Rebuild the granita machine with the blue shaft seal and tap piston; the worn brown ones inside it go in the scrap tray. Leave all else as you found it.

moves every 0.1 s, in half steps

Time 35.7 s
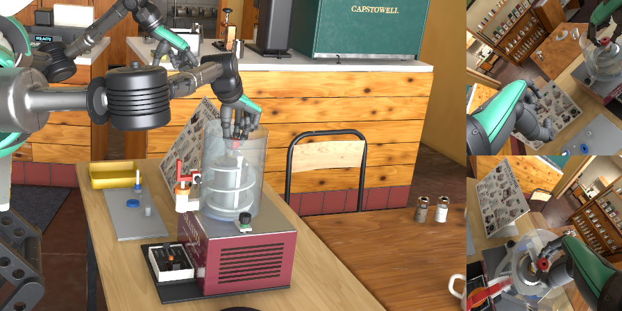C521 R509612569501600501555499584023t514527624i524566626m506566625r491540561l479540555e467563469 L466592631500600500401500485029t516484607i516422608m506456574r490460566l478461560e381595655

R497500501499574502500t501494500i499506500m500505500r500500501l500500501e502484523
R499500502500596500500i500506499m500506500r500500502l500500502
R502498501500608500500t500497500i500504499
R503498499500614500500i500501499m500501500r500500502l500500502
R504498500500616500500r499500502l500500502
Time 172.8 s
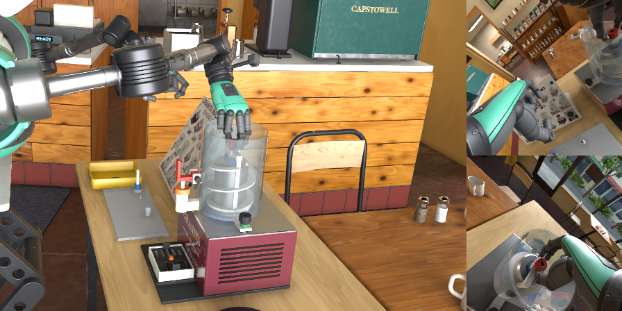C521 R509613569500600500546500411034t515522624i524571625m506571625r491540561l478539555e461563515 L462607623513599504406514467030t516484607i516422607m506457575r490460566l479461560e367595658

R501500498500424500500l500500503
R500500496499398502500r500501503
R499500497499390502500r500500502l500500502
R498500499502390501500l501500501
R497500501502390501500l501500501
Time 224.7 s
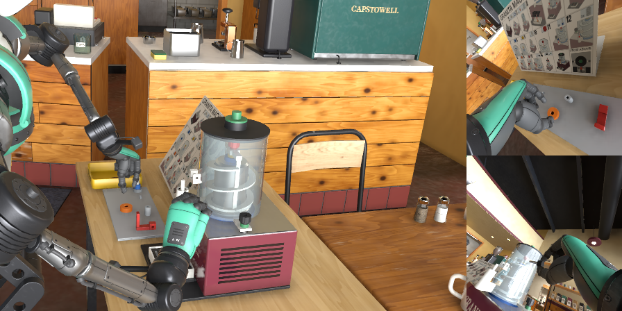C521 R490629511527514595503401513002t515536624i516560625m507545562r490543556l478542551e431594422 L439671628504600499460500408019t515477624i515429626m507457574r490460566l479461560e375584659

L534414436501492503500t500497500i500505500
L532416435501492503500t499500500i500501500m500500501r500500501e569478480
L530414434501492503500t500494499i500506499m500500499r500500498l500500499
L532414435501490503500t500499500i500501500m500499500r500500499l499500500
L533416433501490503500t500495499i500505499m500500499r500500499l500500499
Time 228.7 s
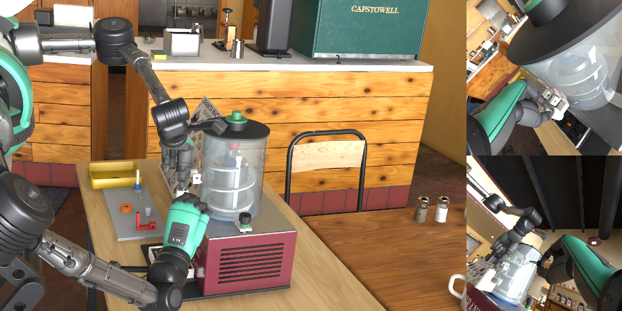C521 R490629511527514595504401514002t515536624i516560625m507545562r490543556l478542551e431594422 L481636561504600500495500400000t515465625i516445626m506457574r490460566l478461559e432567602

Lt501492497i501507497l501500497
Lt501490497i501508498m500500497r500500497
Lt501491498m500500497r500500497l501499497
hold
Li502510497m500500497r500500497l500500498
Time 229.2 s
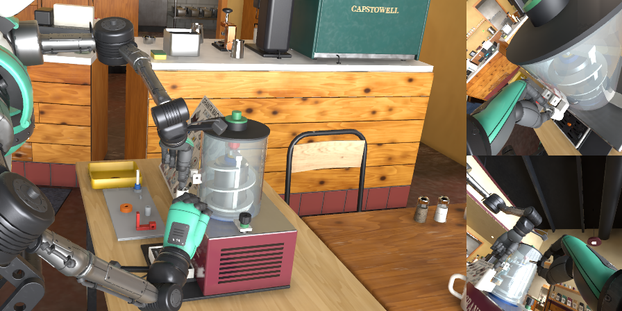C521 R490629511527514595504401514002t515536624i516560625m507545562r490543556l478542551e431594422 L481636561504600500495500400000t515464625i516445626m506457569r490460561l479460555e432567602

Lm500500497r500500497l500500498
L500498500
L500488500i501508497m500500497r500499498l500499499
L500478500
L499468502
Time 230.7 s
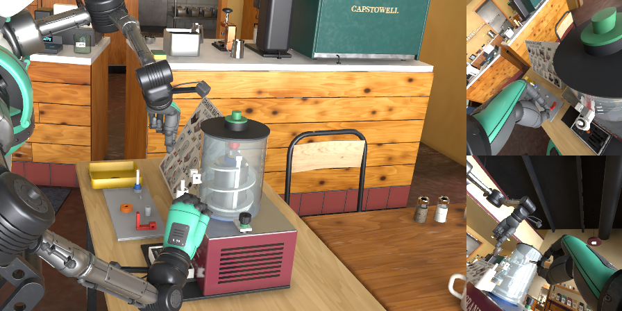C521 R490629511527514595504401513002t515536624i516560625m507545562r490543556l478542551e431594422 L470620574504600500491500400000t516461623i517450625m506455564r490458558l478459552e424550614

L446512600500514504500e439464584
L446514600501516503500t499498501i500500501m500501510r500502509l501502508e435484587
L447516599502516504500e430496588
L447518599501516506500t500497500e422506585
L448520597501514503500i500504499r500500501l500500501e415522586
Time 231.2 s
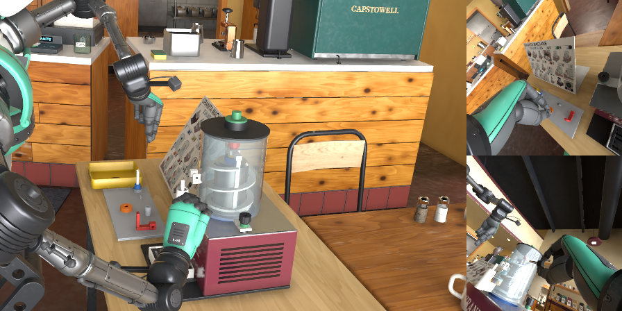C521 R490629511527514595504401513002t515536624i516560625m507545562r490543556l478542551e431594422 L457624598501600499477500403000t515461625i517448626m506457574r490460566l479461560e405545638

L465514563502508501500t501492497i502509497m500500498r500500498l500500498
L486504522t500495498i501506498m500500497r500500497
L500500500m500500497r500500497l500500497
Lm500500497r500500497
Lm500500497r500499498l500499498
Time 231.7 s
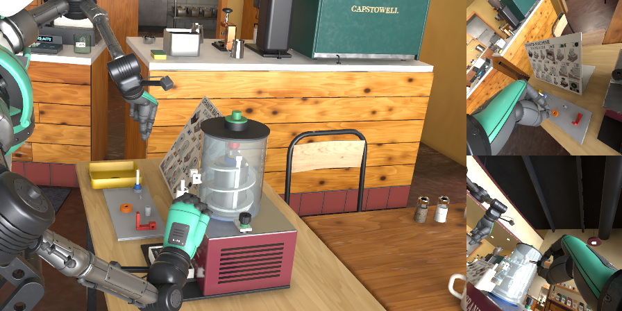C521 R490629511527514595504401513002t515536624i516560625m507545562r490543556l478542551e431594422 L452626606501600500474500404000t515460624i517449625m506456570r490460562l479461556e398548645

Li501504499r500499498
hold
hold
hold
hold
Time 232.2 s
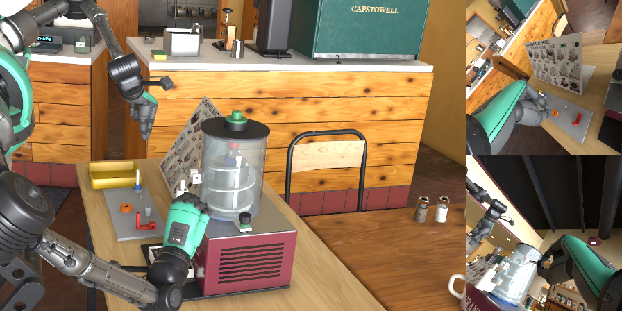C521 R490629511527514595504401514002t515536624i516560625m507545562r490543556l478542551e431594422 L452626607501600500474500404000t515460624i517449626m506456568r490459561l478460555e398548645

Lt500496499
hold
L502500497t500498499i500502499
L507500485500498500500t500504500i499494501m500500503r500500502l500500501
L516498467500494500500t500511500i498485501m500500505l501501503
L527498446499492497500t500512500i498480502m500500505
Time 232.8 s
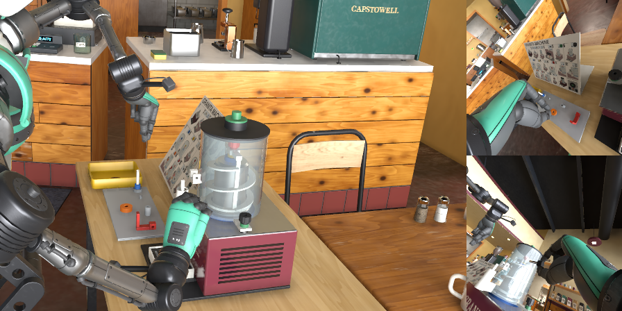C521 R490629511527514595503401514002t515536624i516560625m507545562r490543556l478542551e431594422 L454626603501600500476500403000t515465624i516445626m506457571r490459562l478460557e402548642

L538500429499490497500t500509500i499487499r500500502l500501503
L544500416499488497500r500500502e571498426
L545498410498486499500r500500502l500500501
L546496409498486499500
L548498410499486497500r500501501
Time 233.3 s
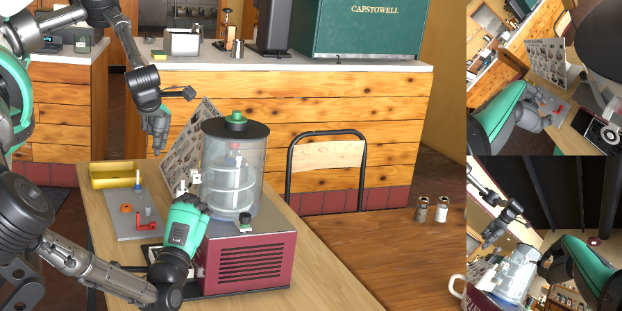C521 R490629511527514595504401514002t515536624i516560625m507545562r490543556l478542551e431594422 L466625581502600500487500401014t515474624i516433625m506457574r490459565l479461559e420549623

L547500411499488497500t500499500r500501501
L547506419499490497500e539520416
L550514432499494497500e532522421
L546516454
L532514473
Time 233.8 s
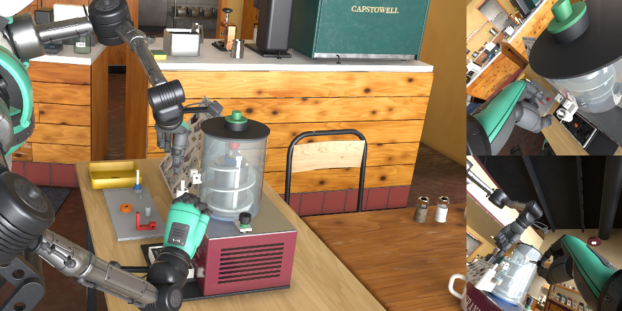C521 R490629511527514595504401513002t515536624i516560625m507545562r490543556l478542551e431594422 L479628562503600500495501400013t515473624i516433625m506457574r490460566l479461559e430555601

L516508489e508520488
Le503510499
L501500503498500499500
hold
hold
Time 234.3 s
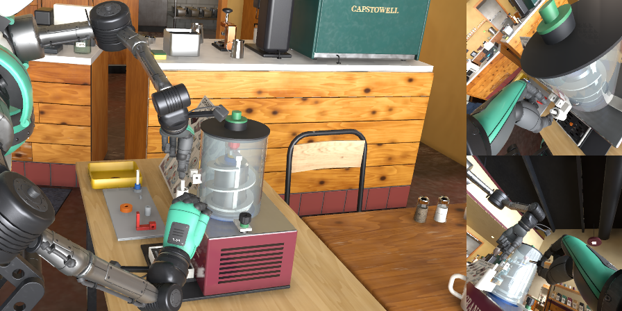C521 R490629511527514595504401514002t515536624i516560625m507545562r490543556l478542551e431594422 L481629560503600500495500400013t515473624i516433625m506457574r490460566l479461559e431558600

hold
L500500500
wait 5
L501500498
hold
hold
hold
L499508502
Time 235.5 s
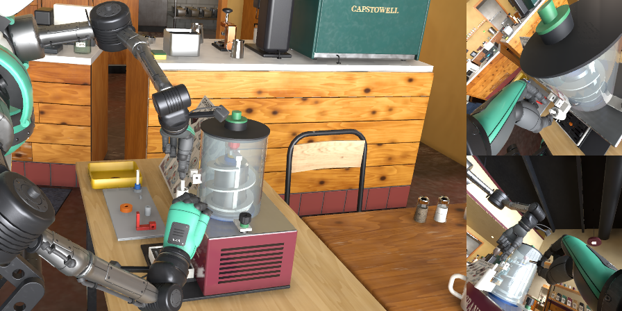C521 R490629511527514595504401513002t515536624i516560625m507545562r490543556l478542551e431594422 L481629560504600500495500400013t515473624i516433625m506457574r490460566l479461559e431558600

L499516502e504520505
L499522502e505532508
L499526502e505530503
L499524502e503522502
L499518502e503522502
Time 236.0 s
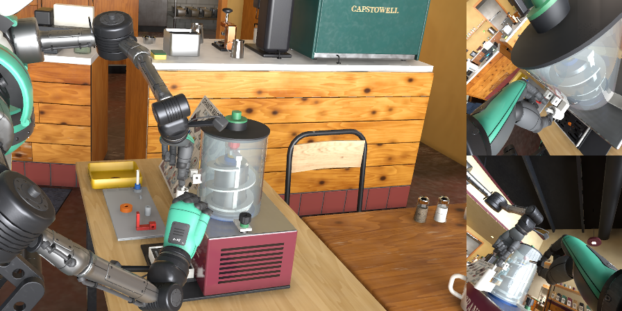C521 R490629511527514595503401513002t515536624i516560625m507545562r490543556l478542551e431594422 L481635561503600500495500400013t515473624i516433625m506457574r490460566l479461559e432564601

L500512500
L500502500
hold
hold
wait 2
Le502512501
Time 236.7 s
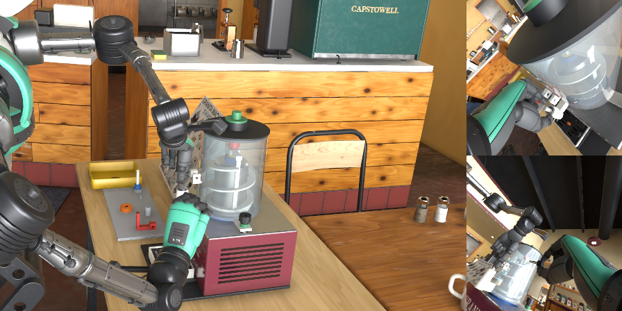C521 R490629511527514595504401514002t515536624i516560625m507545562r490543556l478542551e431594422 L481636561504600500495500400013t515473624i516433625m506457574r490460566l479461559e432566601

L499500502
L499502502e500520507
Le501512503
hold
Lt500497500i499502500
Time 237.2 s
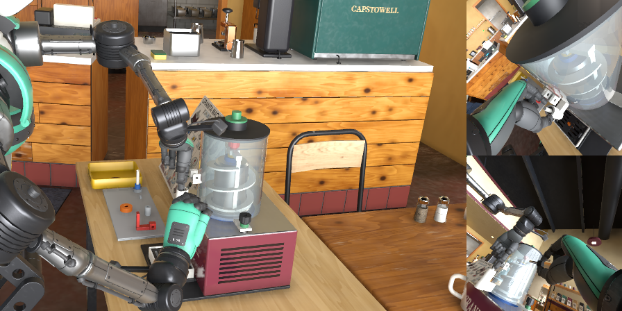C521 R490629511527514595504401514002t515536624i516560625m507545562r490543556l478542551e431594422 L481637561503600500495500400013t515473624i516433625m506457574r490460566l479461559e432569602

Lt500495500i499504500
Lt500495500i500504500
Lt500496500i500505500
Lt500496500i501505500
Lt500496500i501505500
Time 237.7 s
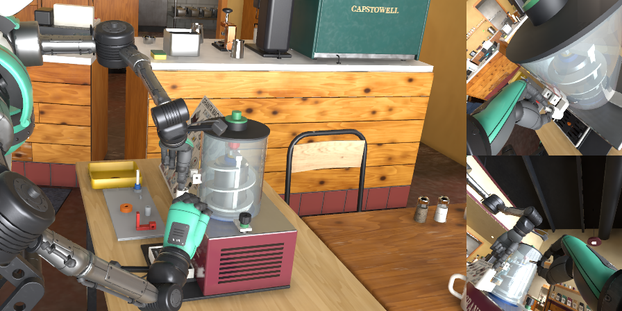C521 R490629511527514595504401514002t515536624i516560625m507545562r490543556l478542551e431594422 L481637561503600500495500400005t515467624i515438626m506457574r490460566l479461559e432569602

Lt500496500i501505500
Lt500495500i500505500
Lt500495500i500505500
Lt500497499i500503499
Lt501493497i502508497m500500498r500499498l500500498
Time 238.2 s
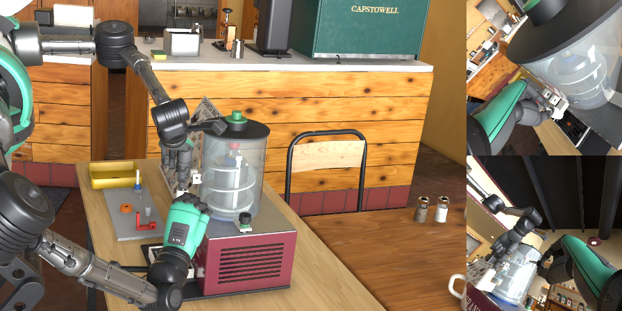C521 R490629511527514595504401514002t515536624i516560625m507545562r490543556l478542551e431594422 L481636561504600500495500400000t515463625i516443626m506457574r490460566l479461559e432569602

Lm500500497r500500497l501500497
Lt501491497i501509497m500500497r500500497
Lm500500497r500500497l501499497
Lm500500497r500500497
Lm500500497r500500497l500500498
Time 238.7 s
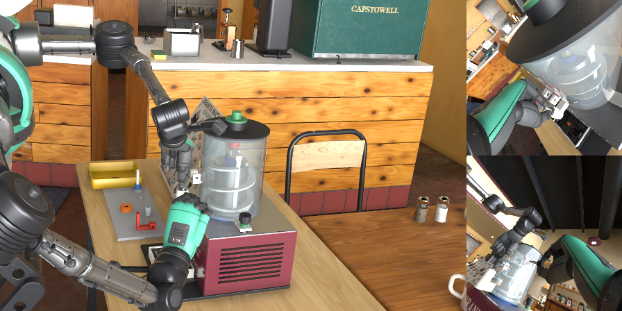C521 R490629511527514595504401514002t515536624i516560625m507545562r490543556l478542551e431594422 L481637561503600500495500400000t515463624i516444626m506456570r490460562l479460556e432569602

Lm500500497r500500497l500500498
L500498500
L500494500m500500497r500499498l500499498
L500488500
L500486500
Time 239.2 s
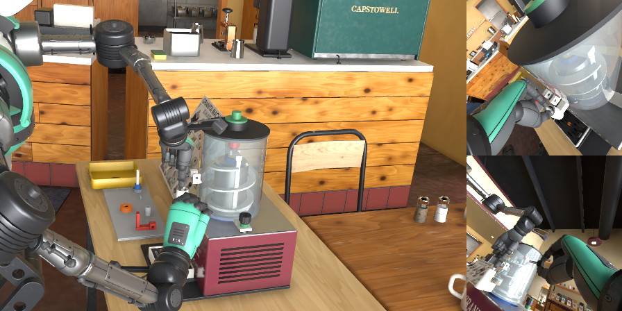C521 R490629511527514595504401514002t515536624i516560625m507545562r490543556l478542551e431594422 L481636561503600500495500400000t515463624i516444626m506456566r490459558l479460553e432568602

L500482500m500499499r499499499l500499500
L499476502e499478497
L499472502e497466498
L498470499e498472496
L498468499e498476496
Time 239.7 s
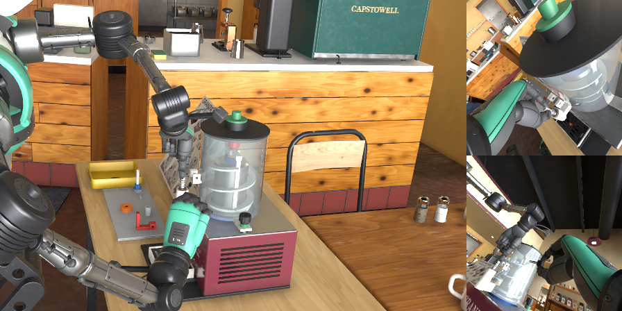C521 R490629511527514595504401513002t515536624i516560625m507545562r490543556l478542551e431594422 L481629561504600500495500400000t515463624i516444626m506455564r490458557l478459552e431562602

L500466500e495474497
L502466501e494470498
L499474502e497480498
L500476500e496478495
L500484500
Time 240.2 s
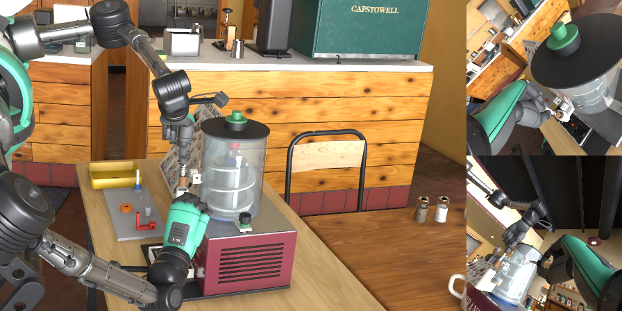C521 R490629511527514595504401513002t515536624i516560625m507545562r490543556l478542551e431594422 L481622561504600500495500400000t515463624i516444626m506455564r490458557l478459552e430556602

hold
hold
hold
hold
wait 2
L490498508e495484504
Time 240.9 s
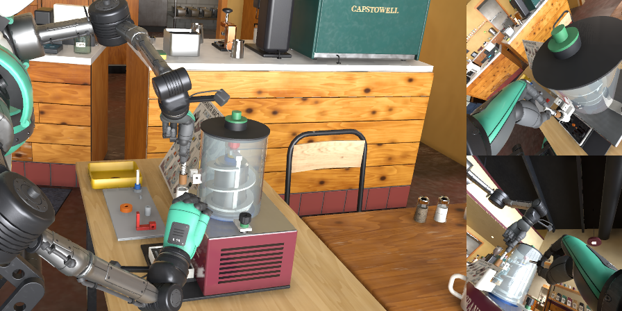C521 R490629511527514595504401514002t515536624i516560625m507545562r490543556l478542551e431594422 L481621561504600500495500400000t515463624i516444626m506455564r490458557l478459552e430555602

L478494519e486468517
L461490539e480470542
L447492557502504501500e473476565
L446500577501508503500e464480579
L448508593501512503500e449464579
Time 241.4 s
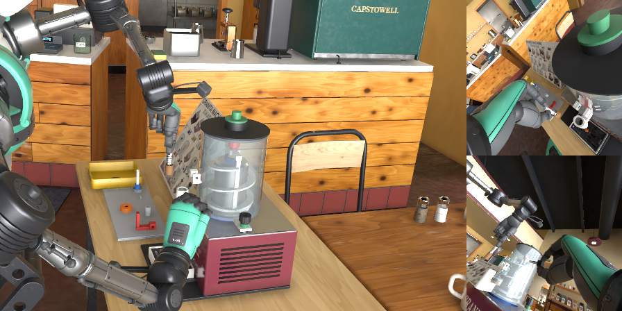C521 R490629511527514595503401513002t515536624i516560625m507545562r490543556l478542551e431594422 L471620573504600500492500400000t515463624i516444626m506455564r490458557l478459552e424548615

L449512598500514504500e441468581
L449512595501516506500e437482583
L450514594502516504500e433496583
L450516594501514503500e426512586
L447520594501512503500
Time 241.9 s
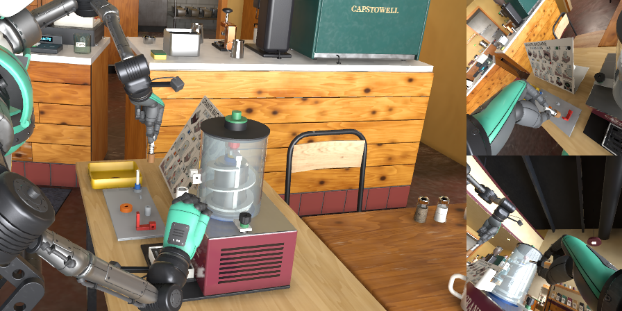C521 R490629511527514595504401513002t515536624i516560625m507545562r490543556l478542551e431594422 L457624598501600500478500402000t515463624i516444626m506455564r490458557l478459552e406545637

L447522594501512503500
L447526590502510501500
L445528586500508500500
L445532583498506499500e385572562
L445536583500506500500e372598556
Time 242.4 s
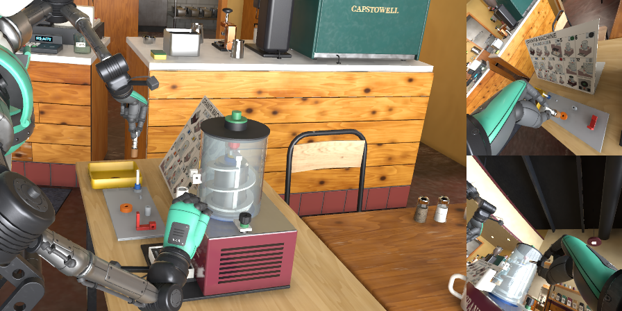C521 R490629511527514595504401513002t515536624i516560625m507545562r490543556l478542551e431594422 L442631622501600499469499405000t515463624i516444626m506455564r490458557l478459552e378556657

L444538585501506498500e364596534
L445536586501506498500e356580510
L446536584499506497500e361568492
L446536584499506497500e365554478
L444536585501506498500e378536465
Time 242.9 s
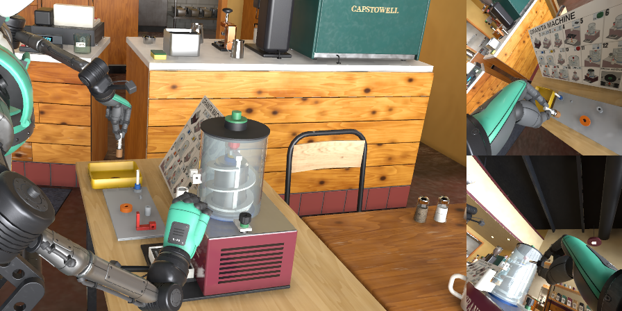C521 R490629511527514595503401513002t515536624i516560625m507545562r490543556l478542551e431594422 L428641645502600498463499407000t515463624i516444626m506455564r490458557l478459552e341577658

L442536587501506498500
L445536586501506498500
L448538585499506497500
L453548584
L458556580501502498500e469504478
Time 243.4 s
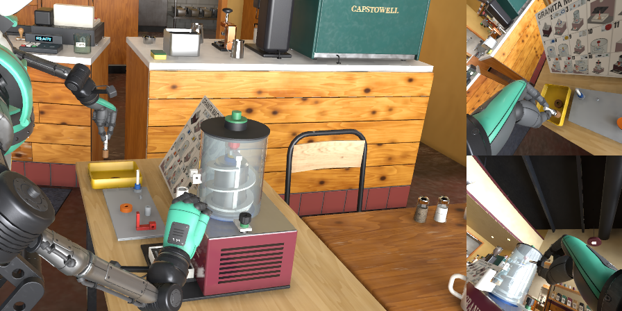C521 R490629511527514595504401513002t515536624i516560625m507545562r490543556l478542551e431594422 L414651666503600498458500409000t515463624i516444626m506455564r490458557l478459552e319580647

L468566572500502500500e487506491
L476572560e511494509
L486570541e528480523
L494564520e538482526
L501550506e537488524
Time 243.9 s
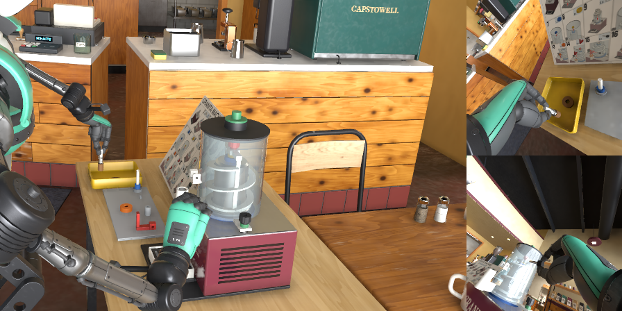C521 R490629511527514595504401514002t515536624i516560625m507545562r490543556l478542551e431594422 L407669682503600498457499410000t515463624i516444626m506455564r490458557l478459552e322578650

L500534500e529490518
L499516497
hold
hold
hold
hold
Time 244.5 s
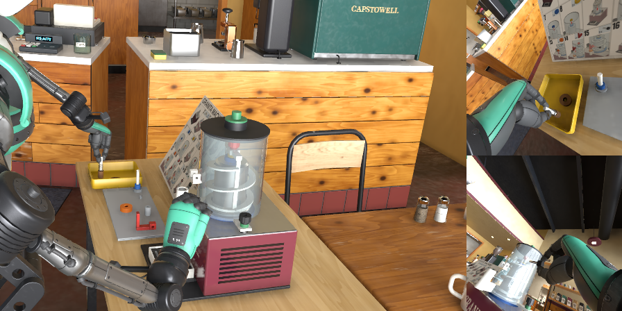C521 R490629511527514595504401514002t515536624i516560625m507545562r490543556l478542551e431594422 L407675682503600499457500410000t515463624i516444626m506455564r490458557l478459552e326577652

L500506500501500498500
L499512497504500498500
L498516496504500498500e512498508
L499514497504500498500e513494509
L501512498
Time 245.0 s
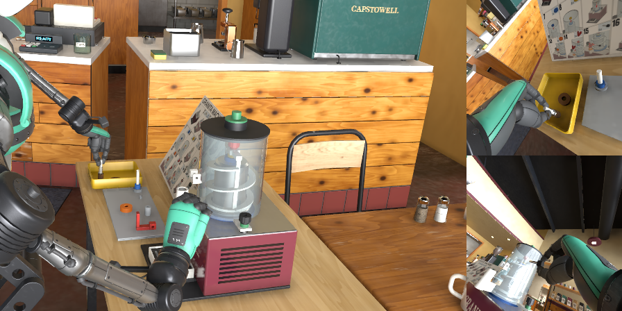C521 R490629511527514595504401514002t515536624i516560625m507545562r490543556l478542551e431594422 L407678682504600501457503410000t515463624i516444626m506455564r490458557l478459552e328577653

L500508500t502494498i501506498
Lt500498500i500502500
Lt500501500i500499500
Lt500501500i500499500
Lt500502500i500498500
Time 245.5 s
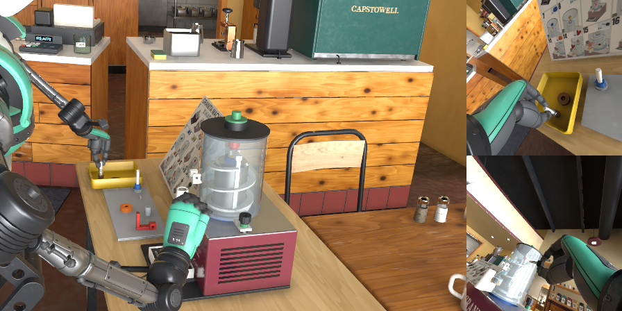C521 R490629511527514595504401514002t515536624i516560625m507545562r490543556l478542551e431594422 L407679682505600502457503410001t514465625i516442626m506455564r490458557l478459552e329577654

Lt500502500i500497500
Lt500505500i499494500m500500502r500500501l500501501
Lt500509500i499490500m500501505r500502503l501502503
Lm500500504r500501506l500501503
Lm500501506
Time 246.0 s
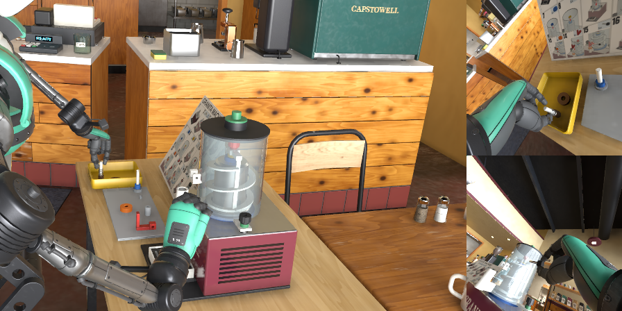C521 R490629511527514595504401514002t515536624i516560625m507545562r490543556l478542551e431594422 L407679682505600501457503410013t514473625i515433626m507456568r490460561l478460555e329577654

Lt501502500m500501504r500500504l500500502
Lm500501504
Li500501499r500500502l500500502
Lm500500502r500500502
Ll500500502
Ll501500501
L500500500
Ll501501501
hold
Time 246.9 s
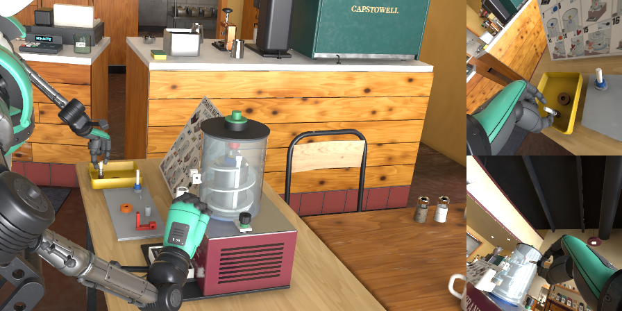C521 R490629511527514595504401514002t515536624i516560625m507545562r490543556l478542551e431594422 L407679682505600501457503410015t515475625i515432625m507457574r490460566l479461559e329577654

L500500500
L500506500499500502500
L500512500497500501500
L502518501497500501500
L502520501496500502500
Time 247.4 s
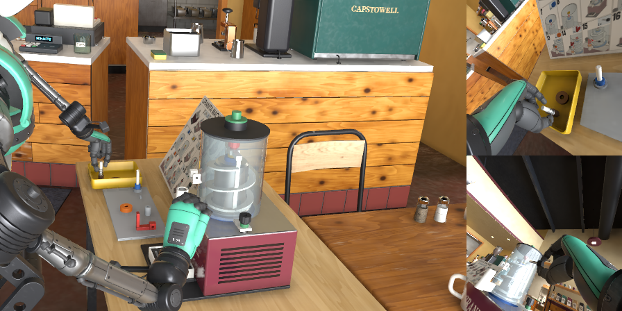C521 R490629511527514595504401514002t515536624i516560625m507545562r490543556l478542551e431594422 L407682682504600500457502410015t515475625i515432625m507457574r490460566l479461559e331577655

L500520500
L500516500497502501500
hold
L500500500500500500500
hold
